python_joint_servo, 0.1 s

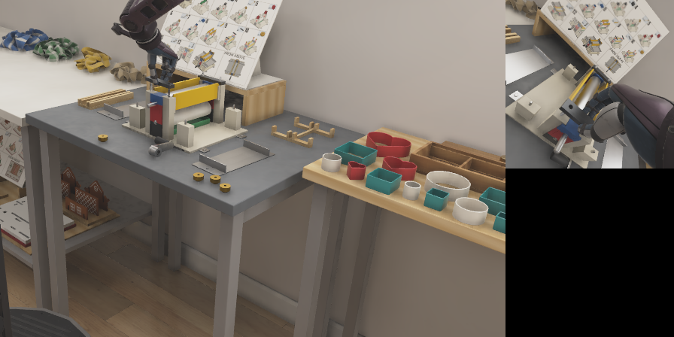R joints 78 62 -122 122 17 -63 107, 421 -248 988, 0 0 -100, 96 -28 0, 15, tips 13 26 105, 20 54 105, 6 53 106, -8 35 47, -18 35 43. Torso joints 854. Base. Camera -897 -998 1415, 86 30 -40, 37 -93 8
arm.servo_j([1.364, 1.090, -2.133, 2.124, 0.296, -1.096, 1.871])
arm.gripper.move(0.015)
arm.move_thumb(0.013, 0.026, 0.105)
arm.move_index(0.020, 0.054, 0.105)
arm.move_middle(0.006, 0.053, 0.106)
arm.move_ring(-0.008, 0.035, 0.047)
arm.move_little(-0.018, 0.035, 0.043)
torso.move(0.854)
base.move(0.000, 0.000, 0.000)

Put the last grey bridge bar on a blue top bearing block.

arm.servo_j([1.357, 1.082, -2.136, 2.120, 0.284, -1.109, 1.872])
arm.gripper.move(0.000)
arm.move_thumb(0.014, 0.044, 0.099)
arm.move_index(0.019, 0.045, 0.102)
arm.move_middle(0.005, 0.043, 0.101)
arm.move_ring(-0.008, 0.034, 0.048)
